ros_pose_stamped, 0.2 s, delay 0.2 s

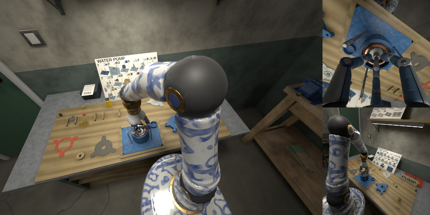R 384 156 117, 1 0 -100, 4 100 0, 24, tips 0 -20 147, 17 11 147, -17 10 147. Base. Camera 15 131 704, 62 -17 -77, -26 -97 0
pose: {position: {x: 0.3844, y: 0.1556, z: 0.1172}, orientation: {x: 0.018, y: 1.000, z: 0.000, w: 0.005}}
gripper: {position: 0.0242}
thumb: {thumb_x: 0.0000, thumb_y: -0.0200, thumb_z: 0.1465}
index: {index_x: 0.0172, index_y: 0.0107, index_z: 0.1469}
middle: {middle_x: -0.0173, middle_y: 0.0100, middle_z: 0.1466}
base: {forward: 0.0000, left: 0.0000, turn_left: 0.000}

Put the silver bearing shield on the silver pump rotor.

pose: {position: {x: 0.3835, y: 0.1558, z: 0.1618}, orientation: {x: 0.017, y: 1.000, z: 0.000, w: 0.005}}
gripper: {position: 0.0250}
thumb: {thumb_x: 0.0000, thumb_y: -0.0207, thumb_z: 0.1465}
index: {index_x: 0.0169, index_y: 0.0106, index_z: 0.1469}
middle: {middle_x: -0.0178, middle_y: 0.0104, middle_z: 0.1466}
base: {forward: -0.0001, left: 0.0002, turn_left: 0.000}
